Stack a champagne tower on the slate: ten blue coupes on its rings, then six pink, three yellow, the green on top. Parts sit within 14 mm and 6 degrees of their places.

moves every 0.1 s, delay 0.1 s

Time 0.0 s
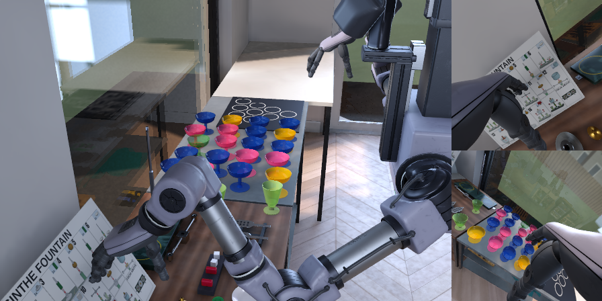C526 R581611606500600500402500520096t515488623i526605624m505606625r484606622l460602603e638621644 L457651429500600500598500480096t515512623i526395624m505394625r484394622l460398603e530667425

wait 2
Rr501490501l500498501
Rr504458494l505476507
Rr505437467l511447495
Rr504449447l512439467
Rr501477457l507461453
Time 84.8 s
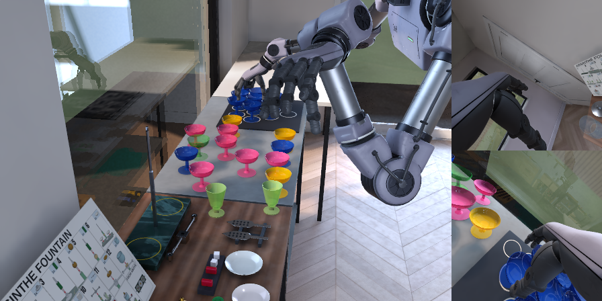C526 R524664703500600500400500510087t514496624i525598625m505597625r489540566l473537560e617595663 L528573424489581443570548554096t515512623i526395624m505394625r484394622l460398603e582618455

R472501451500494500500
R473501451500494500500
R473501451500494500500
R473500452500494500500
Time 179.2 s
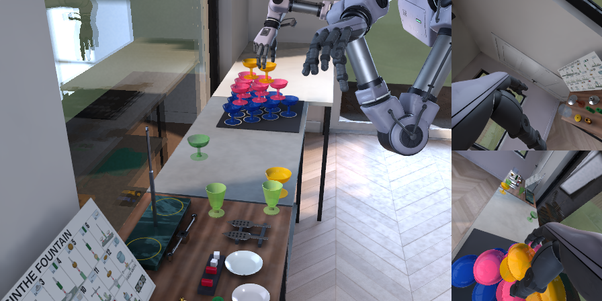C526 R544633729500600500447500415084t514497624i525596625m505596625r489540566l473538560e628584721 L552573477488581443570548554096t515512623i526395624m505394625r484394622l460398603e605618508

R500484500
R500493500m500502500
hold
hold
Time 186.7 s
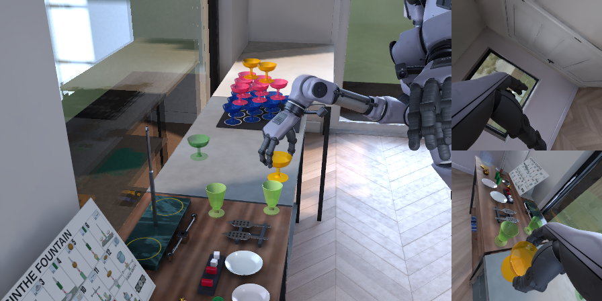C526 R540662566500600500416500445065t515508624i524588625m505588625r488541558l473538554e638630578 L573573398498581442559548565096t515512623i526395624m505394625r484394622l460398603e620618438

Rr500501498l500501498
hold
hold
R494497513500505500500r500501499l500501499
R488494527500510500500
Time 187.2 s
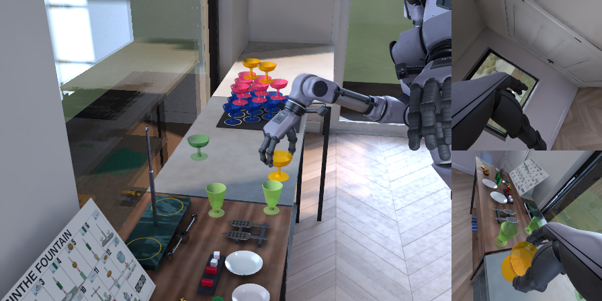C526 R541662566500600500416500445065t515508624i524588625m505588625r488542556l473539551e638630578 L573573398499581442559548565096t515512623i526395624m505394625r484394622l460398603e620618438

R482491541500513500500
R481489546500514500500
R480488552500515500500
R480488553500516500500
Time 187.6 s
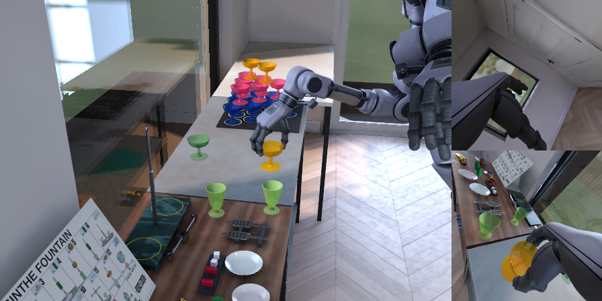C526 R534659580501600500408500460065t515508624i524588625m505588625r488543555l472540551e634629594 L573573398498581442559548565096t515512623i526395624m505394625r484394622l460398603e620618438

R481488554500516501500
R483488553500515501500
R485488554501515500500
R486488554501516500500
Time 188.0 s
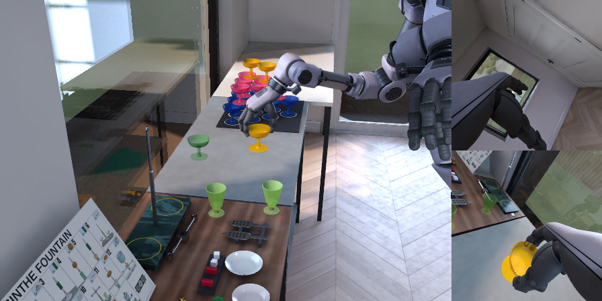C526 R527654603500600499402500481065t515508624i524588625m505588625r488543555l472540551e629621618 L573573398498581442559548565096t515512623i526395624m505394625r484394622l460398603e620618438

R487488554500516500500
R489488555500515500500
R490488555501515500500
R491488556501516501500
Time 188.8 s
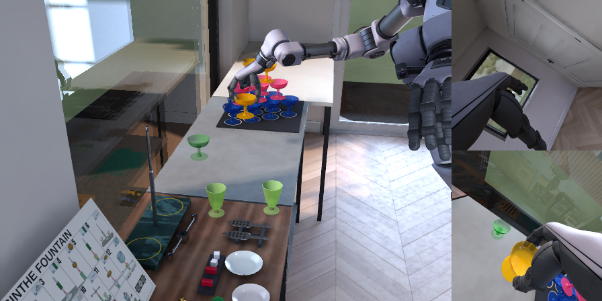C526 R518644648500600499403500526065t515508624i524588625m505588625r488543555l472540551e624595649 L573573398498581442559548565096t515512623i526395624m505394625r484394622l460398603e620618438

R497488556500515500500
R499488556500515500500
R500488555501515500500
R502489556501516500500
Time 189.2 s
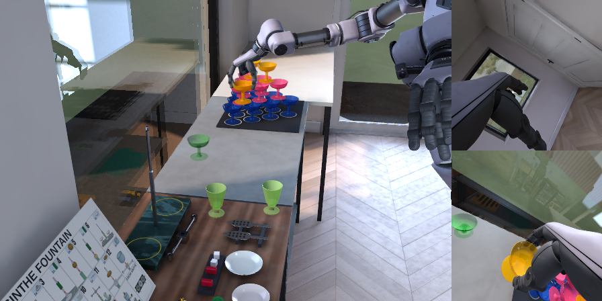C526 R517639675500600499412501548065t515508624i524588625m505588625r488543555l472540551e620583656 L573573398498581442559548565096t515512623i526395624m505394625r484394622l460398603e620618438

R503491555501516500500
R505492556501515500500
R505494556501515500500t502514499l500501500
R506495554501515500500
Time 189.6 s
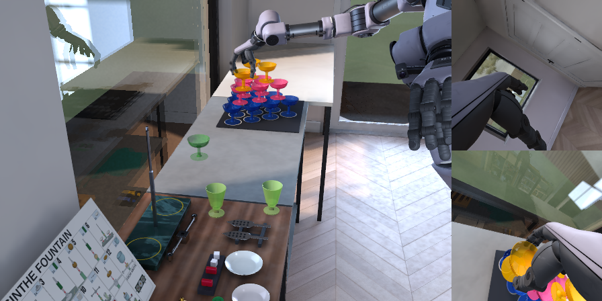C526 R518635695500600499424501565065t515508624i524588625m505588625r488543555l472540551e616581656 L573573398498581442559548565096t515512623i526395624m505394625r484394622l460398603e620618438

R507498549501513500500
R507500542501510500500
R507507531
R506514520t501511500i499493500m500495500
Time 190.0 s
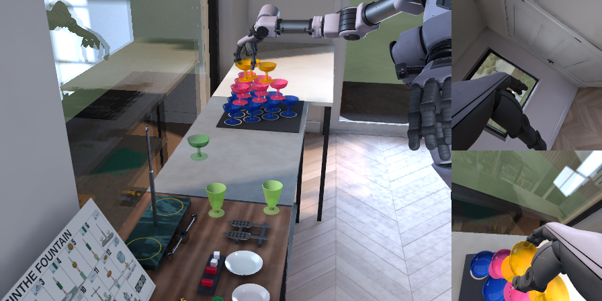C526 R521633716500600499437500578065t516508624i524587625m505588625r488543555l472541551e606583652 L573573398498581442559548565096t515512623i526395624m505394625r484394622l460398603e620618438

R505515511501500499500t500504500i500498500m500498500
R503512504t500499500i500501500m500501500
R501506502
Ri500501500m500501500
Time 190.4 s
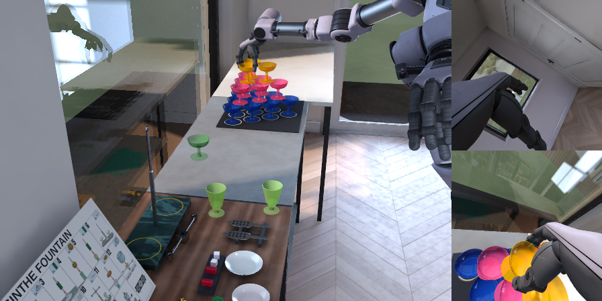C526 R524639722500600500438500579068t516506624i524589625m505589625r488543555l472541551e600584649 L573573398498581442559548565096t515512623i526395624m505394625r484394622l460398603e620618438

Rt500499500i500501500m500501500
Rt500497500i500503500m500503500
R500501499t500492500i501506500m500506500r500499503l500499502
Rt500491500i501507500m500507500r500497506l501498505
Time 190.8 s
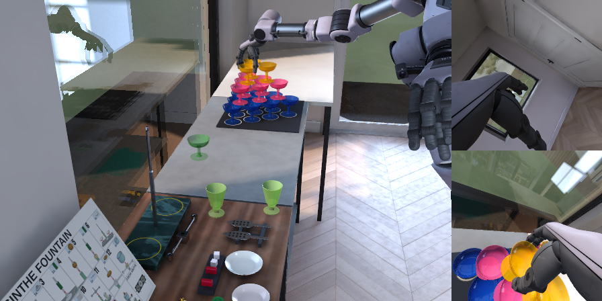C526 R524639722500600500438500579070t516505624i524590625m505590625r488543555l472541551e600584649 L573573398499581442559548565096t515512623i526395624m505394625r484394622l460398603e620618438

Rt500494500i500504500r500498507l501497505
Ri500501500m500501500r500498506l500498506
Rr500500505
Rr500500503l500500503
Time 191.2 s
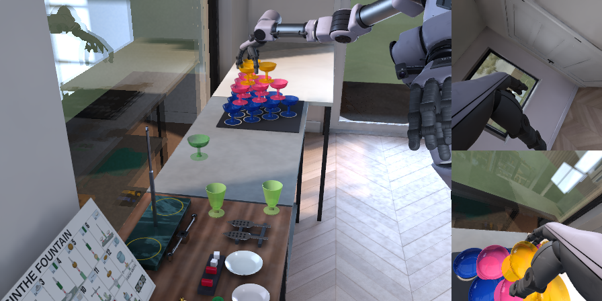C526 R524639722500600500438500579085t515497624i525597625m505597625r489540563l473538556e600584649 L573573398499581442559548565096t515512623i526395624m505394625r484394622l460398603e620618438

Rr500500502
hold
hold
R500492500
R500484500
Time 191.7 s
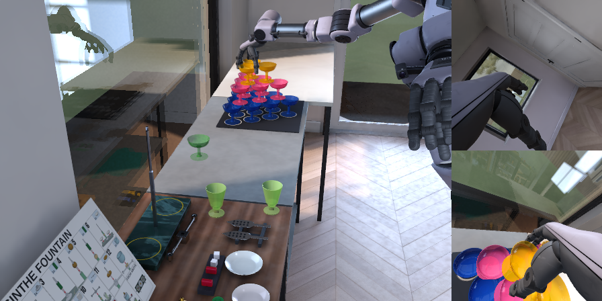C526 R524639722500600500438500579085t515497624i525596625m505596625r489540566l473538559e600584649 L573573398499581442559548565096t515512623i526395624m505394625r484394622l460398603e620618438

R499475499
R496473494m500501500
R488481477500497500500t500498500i500502500m500502500
R481493460500494500500
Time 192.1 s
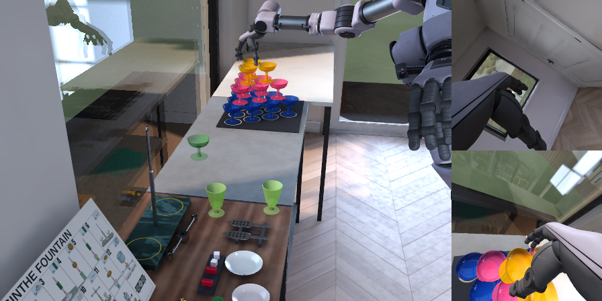C526 R522629720500600500438500578085t515497624i525596625m505597625r489540566l473538559e604581652 L573573398498581442559548565096t515512623i526395624m505394625r484394622l460398603e620618438

R477502450500492500500
R475505449499492500500m500501500
R475509450499492500500
R474514449499492500500
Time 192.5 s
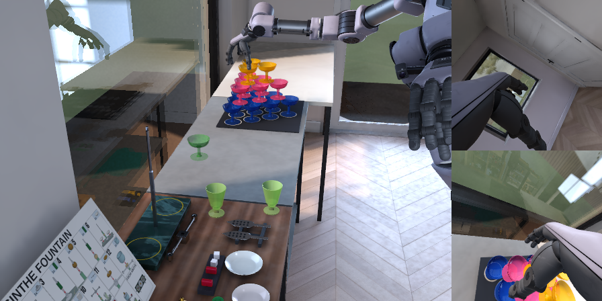C526 R513630700500600500430500571089t515495624i525598625m505598625r489540566l473538559e606585651 L573573398499581442559548565096t515512623i526395624m505394625r484394622l460398603e620618438

R476520450500492500500
R477522453500493500500
R477524453500493500500
R476525453499492500500
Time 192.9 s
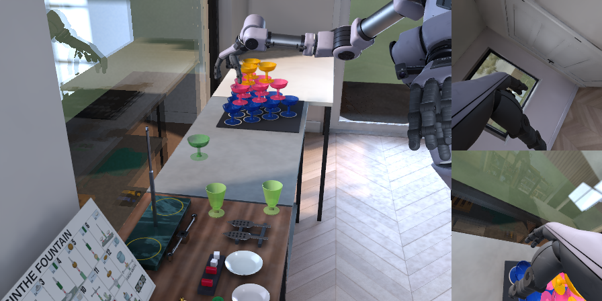C526 R503638680500600500423500563089t515495624i525598625m505599625r489540566l473538559e600596640 L573573398499581442559548565096t515512623i526395624m505394625r484394622l460398603e620618438

R477525454499492501500
R478525454500493501500
R478525454500493500500
R477525453500492500500
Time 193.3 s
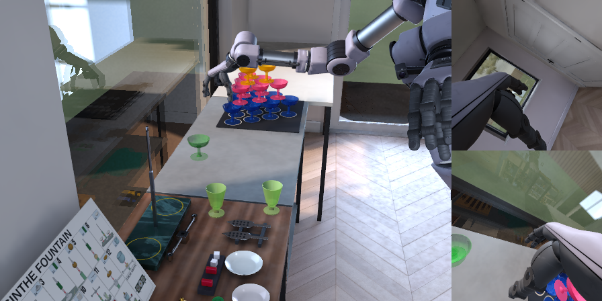C526 R493649660500600500416500554089t515495624i525598625m505599625r489540566l473538559e593604626 L573573398499581442559548565096t515512623i526395624m505394625r484394622l460398603e620618438

R477524454500492500500
R478525454500493500500
R479523456500493500500
R480521460500493500500
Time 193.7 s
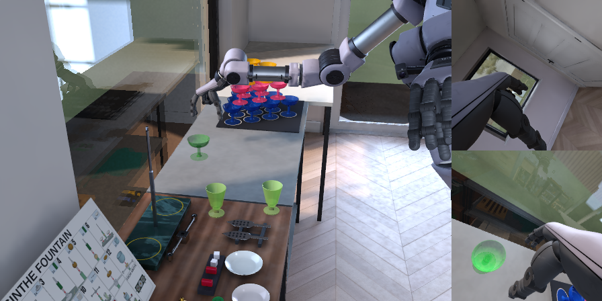C526 R483659641500600500411500545089t515495624i525598625m505599625r489540566l473538559e585608611 L573573398499581442559548565096t515512623i526395624m505394625r484394622l460398603e620618438

R484517468500494501500
R489512477500495501500
R495507488
hold
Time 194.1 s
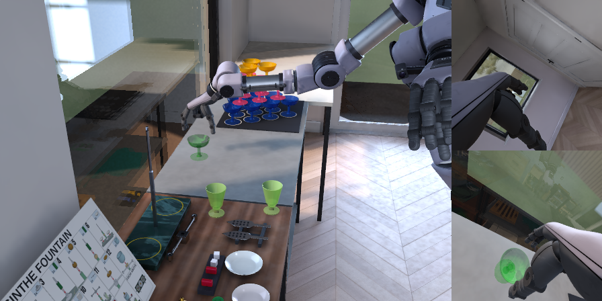C526 R477665629500600500407500537089t515495624i525598625m505599625r489540566l473538559e578606600 L573573398499581442559548565096t515512623i526395624m505394625r484394622l460398603e620618438

hold
R500500500
R500502500
R500514500
R500525500t500504500i500497500m500498500
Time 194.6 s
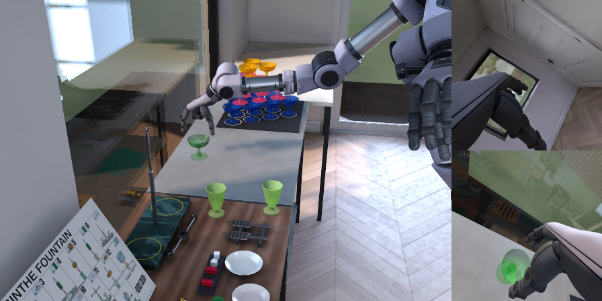C526 R477666628500600500407500537089t515495624i525598625m505599625r489540566l473538559e578606600 L573573398499581442559548565096t515512623i526395624m505394625r484394622l460398603e620618438

R500526499t500507500i499494500m500495500
R500518500t500507500i499494500
R500509501t500507500i499494500m500495500
Rt499507500i499494500m500495500
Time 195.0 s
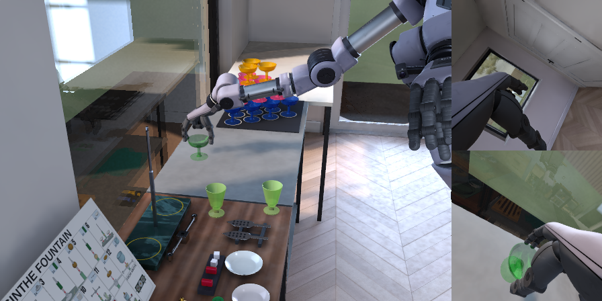C526 R477675628500600500407500537078t516501624i525593625m505595625r489540566l473538559e574603597 L573573398499581442559548565096t515512623i526395624m505394625r484394622l460398603e620618438

Rt499507500i499494500m500495500
R500500500t500502500i500499500m500495500
Rm500495500
Rt500502501i500498501m500499500
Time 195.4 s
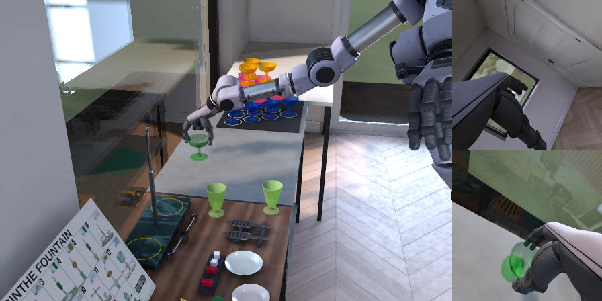C526 R477676628500600500407500537068t515506624i524589625m505589625r489540566l473538559e574603597 L573573398499581442559548565096t515512623i526395624m505394625r484394622l460398603e620618438

Rt500509501i500495501m500498500r500500499
Rt500515500i499493500m500496499r500500497l500500498
Rt501518499i499491500m500494499
R500498500m500493499r500500497l500500497
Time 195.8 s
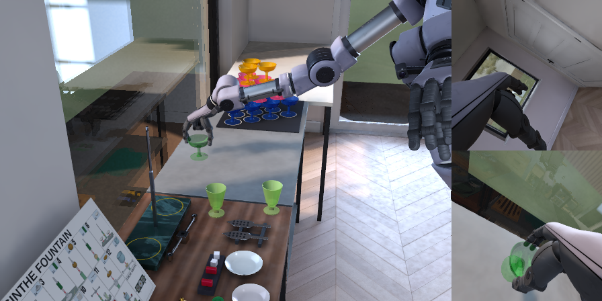C526 R477676628500600500407500537067t515507625i524588626m505589625r489540565l473538559e574603597 L573573398499581442559548565096t515512623i526395624m505394625r484394622l460398603e620618438

R499490500t501515499r500500497
R499480500t501514499l500500498
R500469501r500500497l500500498
R501465500
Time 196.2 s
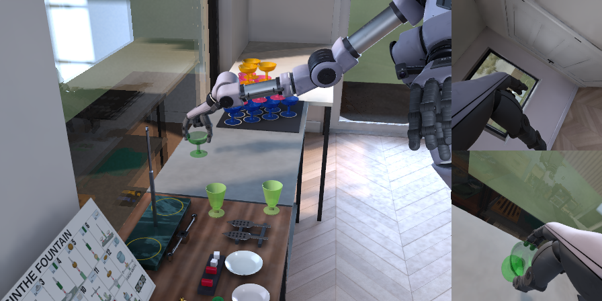C526 R477672628500600500407500537065t515509624i524588625m505589625r489540561l473538556e576605598 L573573398499581442559548565096t515512623i526395624m505394625r484394622l460398603e620618438

R501476500r500501497l500501498
hold
R500500500r500501498l500501498
hold
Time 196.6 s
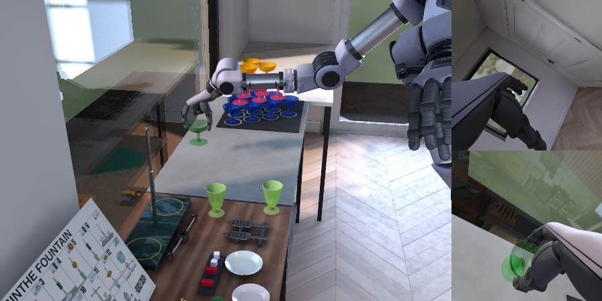C526 R477662628500600500407500537065t515509624i524588625m505589625r488541558l473538554e579607600 L573573398499581442559548565096t515512623i526395624m505394625r484394622l460398603e620618438

R500499502
R506494511500503500500r500501499l500501499
R512486523500507500500
R517479534500510500500
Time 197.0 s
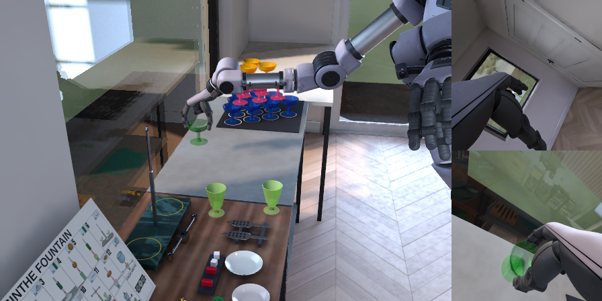C526 R478661630500600500408500539065t515509624i524588625m505589625r488541557l473539552e580607602 L573573398498581442559548565096t515512623i526395624m505394625r484394622l460398603e620618438

R520475540500511500500
R523473544500512500500
R524473545500512499500
R523473545500511499500
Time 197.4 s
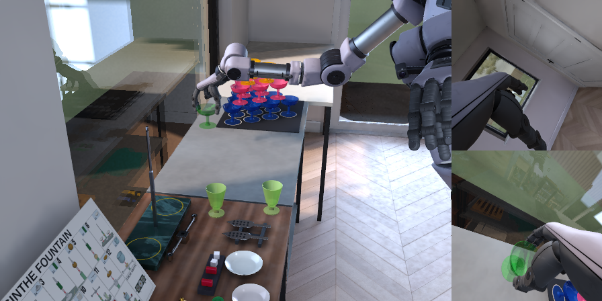C526 R486651646499600500415499553065t515509624i524588625m505589625r488542556l472540552e587608613 L573573398498581442559548565096t515512623i526395624m505394625r484394622l460398603e620618438

R523472546500511500500
R523473544500511500500
R524473544500512500500
R523473545500512500500
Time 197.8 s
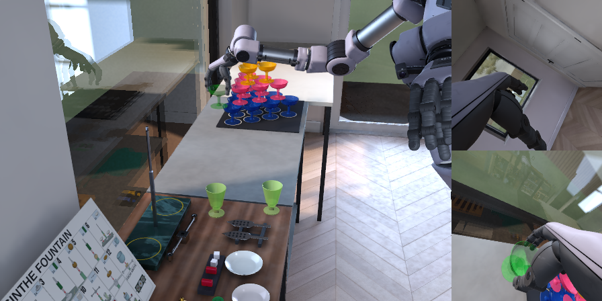C526 R496640664499600500425500566065t515509624i524588625m505589625r488542556l472540552e594603628 L573573398498581442559548565096t515512623i526395624m505394625r484394622l460398603e620618438

R523472546500512499500
R523473544500511499500
R523473545500511500500
R524475545500511500500
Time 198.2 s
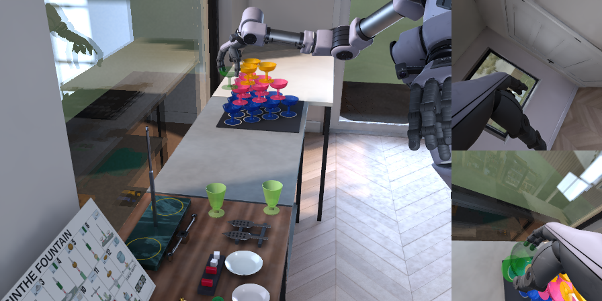C526 R506629683500600500437500578065t515509624i524588625m505589625r488542556l472540552e600594642 L573573398498581442559548565096t515512623i526395624m505394625r484394622l460398603e620618438

R524476547500512500500
R525480548500512500500
R525485548501511500500
R526490549501511499500
